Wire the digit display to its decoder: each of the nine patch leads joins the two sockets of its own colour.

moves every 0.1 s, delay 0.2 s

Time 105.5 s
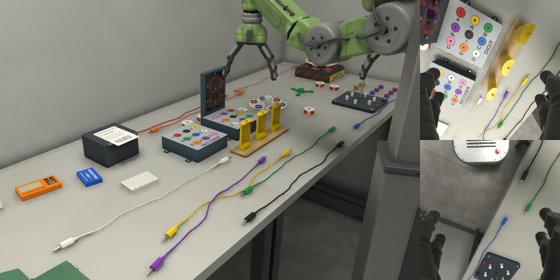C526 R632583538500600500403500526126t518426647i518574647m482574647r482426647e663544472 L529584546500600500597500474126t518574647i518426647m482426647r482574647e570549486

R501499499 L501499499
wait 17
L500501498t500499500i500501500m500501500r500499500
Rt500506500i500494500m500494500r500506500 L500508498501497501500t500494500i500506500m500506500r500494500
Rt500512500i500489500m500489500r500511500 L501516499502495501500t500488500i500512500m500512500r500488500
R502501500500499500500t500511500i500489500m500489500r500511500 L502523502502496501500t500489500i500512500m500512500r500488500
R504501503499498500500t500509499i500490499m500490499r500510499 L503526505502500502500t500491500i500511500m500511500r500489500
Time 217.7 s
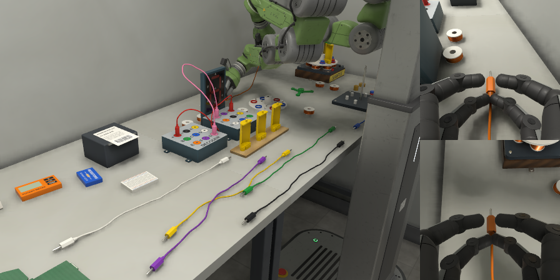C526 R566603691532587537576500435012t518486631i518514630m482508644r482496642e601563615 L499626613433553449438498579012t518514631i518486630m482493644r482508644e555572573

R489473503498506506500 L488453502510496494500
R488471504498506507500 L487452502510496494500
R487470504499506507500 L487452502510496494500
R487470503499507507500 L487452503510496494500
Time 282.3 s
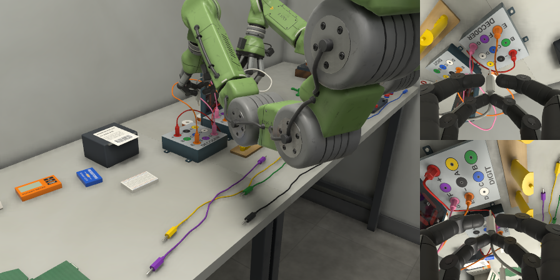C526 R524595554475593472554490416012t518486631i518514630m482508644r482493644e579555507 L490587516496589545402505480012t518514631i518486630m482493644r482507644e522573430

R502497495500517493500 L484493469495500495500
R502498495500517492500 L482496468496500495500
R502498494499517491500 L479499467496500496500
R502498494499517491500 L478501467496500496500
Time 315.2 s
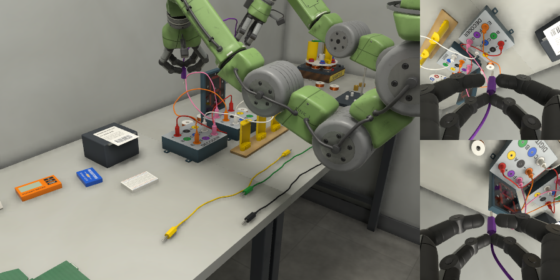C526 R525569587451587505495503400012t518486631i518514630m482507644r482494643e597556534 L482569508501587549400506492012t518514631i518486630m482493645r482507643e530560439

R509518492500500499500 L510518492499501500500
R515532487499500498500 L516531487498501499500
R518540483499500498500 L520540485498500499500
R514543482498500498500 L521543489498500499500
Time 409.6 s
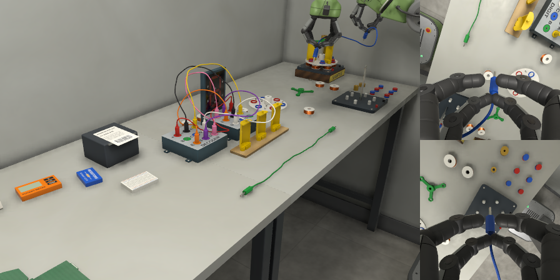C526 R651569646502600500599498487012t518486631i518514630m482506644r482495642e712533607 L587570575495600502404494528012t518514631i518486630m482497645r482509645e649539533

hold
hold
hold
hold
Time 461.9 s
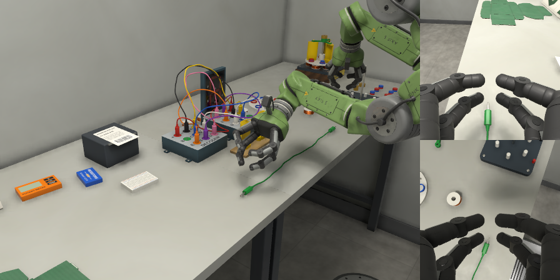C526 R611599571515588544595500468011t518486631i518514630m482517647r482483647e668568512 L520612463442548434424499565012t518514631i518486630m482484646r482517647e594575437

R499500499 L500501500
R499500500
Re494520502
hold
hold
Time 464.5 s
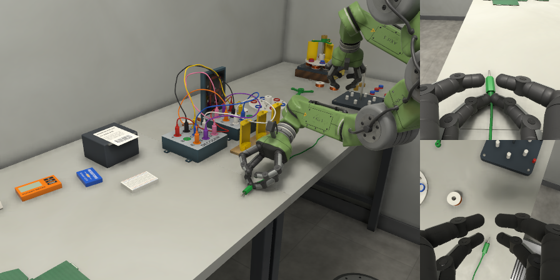C526 R610599571515588544595500468011t518486631i518514630m482517647r482483647e667568513 L525631468443548434424500565012t518514631i518486630m482495643r482508645e591582442

hold
Re499504500 L500492499503500498500
R500500499501500500500 L500483499506500495500
R498502496504500499500 L502478501510500492500
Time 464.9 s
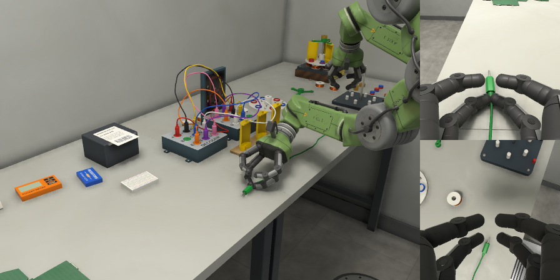C526 R610599571515588544595500468011t518486631i518514630m482517647r482483647e667569513 L525630468444550434424500565012t518514631i518486630m482494643r482508645e591581441

R496505494507500498500e502508505 L505476504512500490500
R494507492510500497500e501512507 L507477507513500489500
R493508491511500497500e500512508 L508479509513500489500
R492509490512500496500e498508508 L508481510513499489500
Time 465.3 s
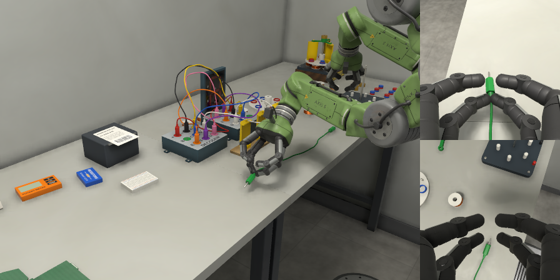C526 R609601569517583553595500468011t518486631i518514630m482517647r482483647e668572515 L527621470452568445424500566012t518514631i518486630m482494643r482508645e593576437

R492510490513500496500 L509481511513499489500
R492511489513500496500 L509482511513500489500e501492502
R492510489513500496500 L509483511513500489500e500496503
R492511490513500496500 L509484510513500488500e500497504
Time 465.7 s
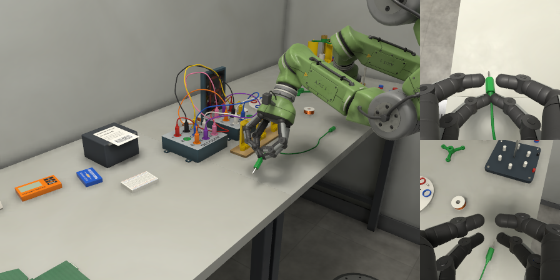C526 R605605565522570568595501468011t518486631i518514630m482517647r482483647e667575518 L531613475465585460424500565012t518514631i518486630m482494643r482508645e594572437

R492513491513500496500 L508485510513500488500e500496504
R494515492512500496500 L506488507513499489500
R496515493511500496500 L504492505512499490500
R498510496507500498500 L503496502508500494500
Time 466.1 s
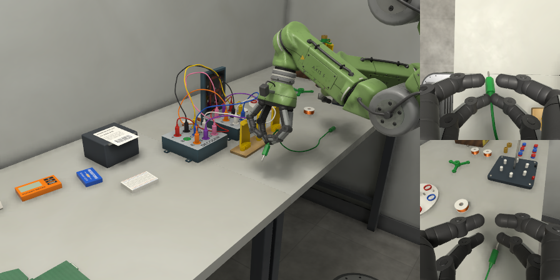C526 R602609562526556579595501468011t518486631i518514630m482517647r482483647e663575520 L535608480479595475424500565012t518514631i518486630m482495643r482508645e594571438

R499504498
hold
hold
R500507497
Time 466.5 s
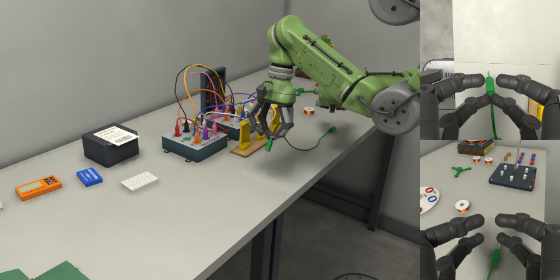C526 R601613561528548583595500468011t518486631i518514630m482517647r482483647e660577520 L536606481486598485424500565012t518514631i518486630m482495643r482508645e595570438

R499516493
R498523490
R498527488
R498526489499500500500
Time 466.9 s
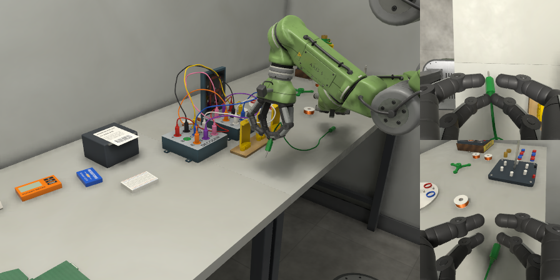C526 R600619558528548583595501468011t518486631i518514630m482517647r482483647e658579520 L536606481486598484424500565012t518514631i518486630m482495643r482508645e595570438

R499523491
R499519494
R500515496
R500509498
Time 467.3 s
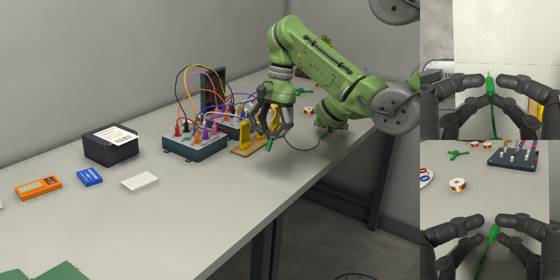C526 R600628555528548583595500468011t518486631i518514630m482517647r482483647e656582519 L536606481486598484424500565012t518514631i518486630m482495643r482508645e595570438

hold
Rm500499500
Rm500498500
Rm500501500r500508500
Rm500489499r500521492
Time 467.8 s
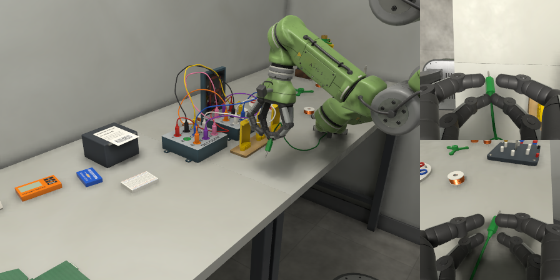C526 R599631554528549583595500468011t518486631i518514630m482517647r482484646e655584519 L536606481486598484424500565012t518514631i518486630m482495643r482508645e595570438

Rm500479492r500522490
Rr500519490
Rm500483492r500508496
Rm500483492r500506497
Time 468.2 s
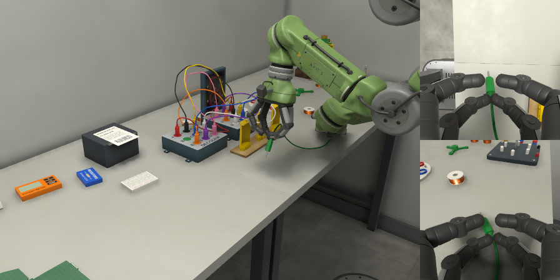C526 R599631554528549583595500468011t518486631i518514630m482511646r482496643e655584519 L536606481486598484424500565012t518514631i518486630m482495643r482508645e595570438

Rm500482492r500505497
hold
Rm500482491
Rm500483492
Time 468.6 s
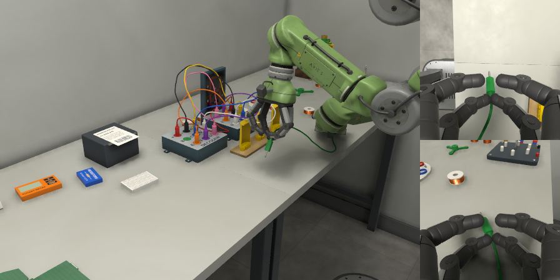C526 R599631554528549583595500468012t518486631i518514630m482509646r482494643e655584519 L536606481486598484424500565012t518514631i518486630m482495643r482508645e595570438

hold
Rr500507498
hold
hold
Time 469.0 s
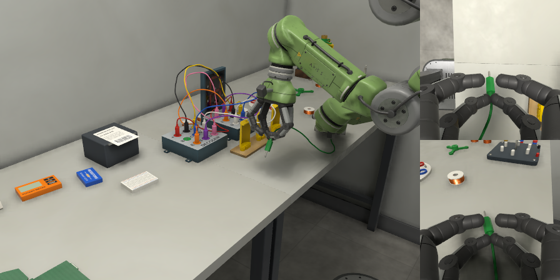C526 R599631554528549583595500468012t518486631i518514630m482506645r482494643e655584519 L536606481486598484424500565012t518514631i518486630m482495643r482508645e595570438

hold
R501499500 L500499500
R501496500e499494500 L500495500e499495501
R501489500e499488500 L501489500e499489501
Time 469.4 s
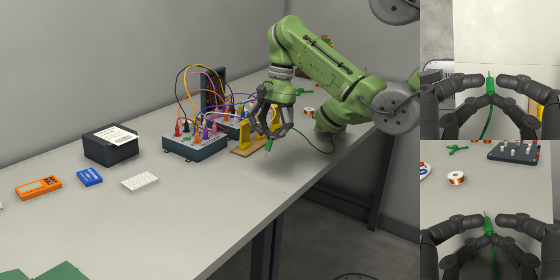C526 R599631554528549583595500468012t518486631i518514630m482506645r482494643e655584519 L536606481486598484424500565012t518514631i518486630m482495643r482508645e595570438

R500482499e499482500 L501483500e500482500
R500477499e499477500 L501477500e500477501
R501472500e500474500 L501472500e499473501
R501471500e501474500 L501470500e499472501
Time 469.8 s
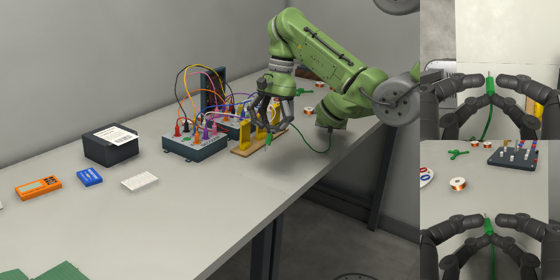C526 R599624554528549583595500468012t518486631i518514630m482506645r482494643e655576519 L536599481486598484424500565012t518514631i518486630m482495643r482508645e595563438

R501473500e500476500 L501473500e499474501
R501478500e499478500 L501478499e500477500
R501480500e499479500 L501480499e500479500
R500479500e499479500 L501480500e499479501
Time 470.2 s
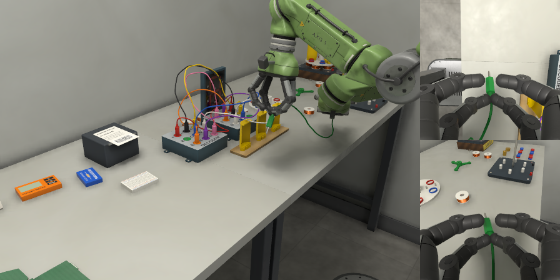C526 R599614554528549583595500468012t518486631i518514630m482506645r482494643e655568519 L536589481486598484424500565012t518514631i518486630m482495643r482508645e595554439

R500478500e499479500 L500478500e499479501
R501479500e499479500 L500478500e499479501
R501483500e499481500 L501483500e500482500
R501489500e499486500 L501490500e501487499
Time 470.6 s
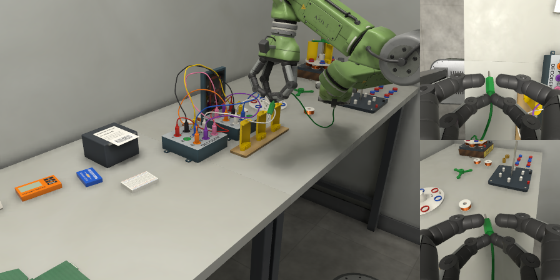C526 R599604554528549583595500468012t518486631i518514630m482506645r482494643e655559519 L536579481486598484424500565012t518514631i518486630m482495643r482508645e595545438

Le500494500
hold
hold
hold
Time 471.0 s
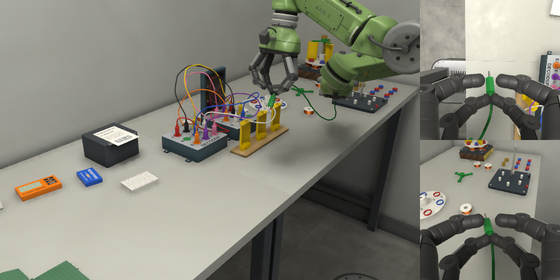C526 R599601554528549583595500468012t518486631i518514630m482506645r482494643e655553519 L536576481486598484424500565012t518514631i518486630m482495643r482508645e595539438

hold
hold
hold
hold
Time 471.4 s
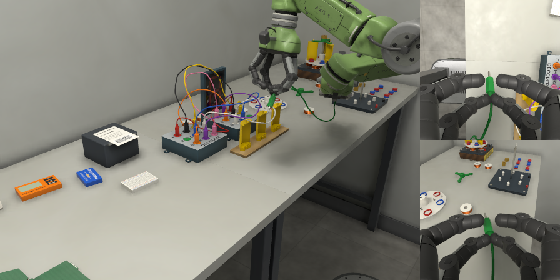C526 R599601554528549583595500468012t518486631i518514630m482506645r482494643e655553519 L536576481486598484424500565012t518514631i518486630m482495643r482508645e595539438

hold
R500495502497502502500 L498499503
R501489506494504505500 L494500506501499499500
R501484510491506508500 L490500510502499499500
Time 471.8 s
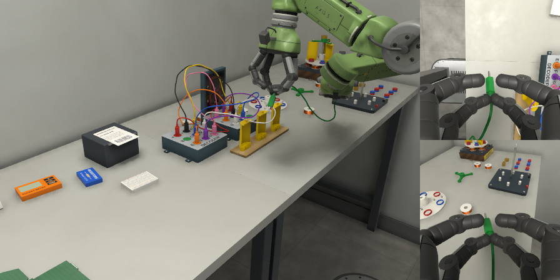C526 R599601554528549582595500468012t518486631i518514630m482506645r482494643e655553519 L536576481486598484424500565012t518514631i518486630m482495643r482508645e595539438

R501480512488507510500 L487500513503499499500
R501479512487508510500 L486500514503498499500
R501479512488508510500 L486500513503498499500
R502479512488508511500 L487501513503499499500
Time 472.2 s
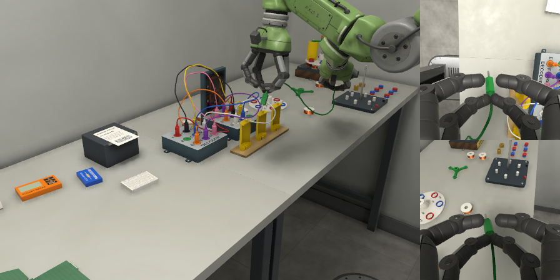C526 R600594558527565571591507459012t518486631i518514630m482506645r482494643e659551519 L531576486488598487423499564012t518514631i518486630m482495643r482508645e591540443

R502479512487508511500 L487501513503499500500
R502479512488508510500 L487500513503498500500
R502481512488508510500 L486499512503498499500
R499482511488508511500 L487499510503498499500
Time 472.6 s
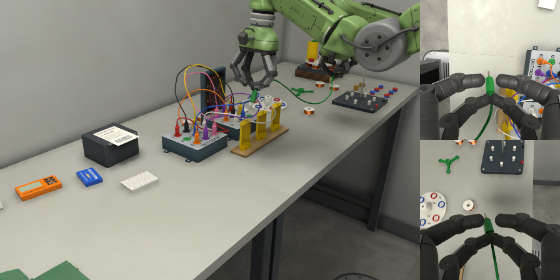C526 R600584564522583551583512445012t518486631i518514630m482506645r482494643e660548518 L524577493490599491421498561012t518514631i518486630m482495643r482508645e583541450

R496482510488508511500 L488497508505497499500
R492484508487508510500 L489495504506496498500
R489486507487508510500e484490506 L489494500507496497500e493496501
R486488506488508510500e484489508 L490492497508496497500
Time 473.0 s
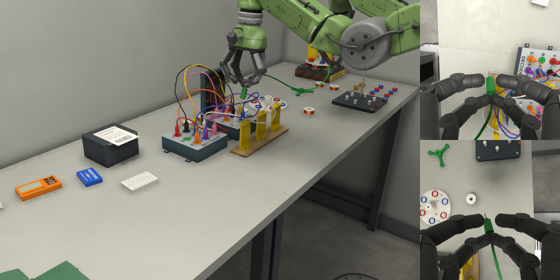C526 R598577568513594532573513433012t518486631i518514630m482506645r482494643e656546518 L518576497494600497418497558012t518514631i518486630m482495643r482508645e578541453

R485488505488508511500 L490491496509495497500
R485488505487508511500 L491492496509495497500
R485488506487508511500 L491491496509495497500
R484489506488508511500 L490491496508494497500
